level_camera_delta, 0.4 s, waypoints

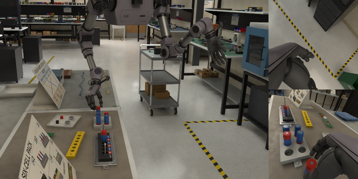R -211 609 1658, 32 93 -20, -54 0 -84, 42, tips 15 18 124, 23 75 125, 5 75 125, -11 40 66, -27 38 59. L 535 283 1666, 39 58 -71, -28 -66 -70, 96, tips 15 12 123, 26 -105 124, 5 -106 125, -16 -106 122, -40 -102 103. Base. Camera 672, 1 29 96, 100 -2 0

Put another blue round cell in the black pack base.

R499503501500500500498t500502500i500498500m500498500r500500500l500500500 Lt500500500
